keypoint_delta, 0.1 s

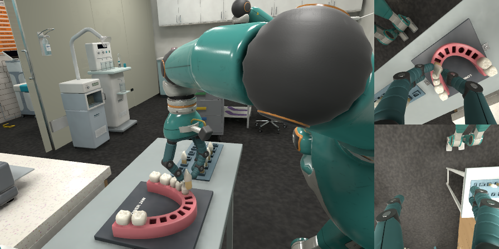R 211 138 1011, 0 100 0, -30 0 -95, 126, tips 0 -75 146, 12 74 147, -12 74 147. L -18 287 478, 0 100 0, -82 0 -57, 22, tips 0 17 146, 12 -13 146, -12 -31 147. Base. Camera 391, -2 34 94, 100 6 0

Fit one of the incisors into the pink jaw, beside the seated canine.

R500500501i500500500m500500500 L499509500504500502496500497t500498499i500502499m500500500
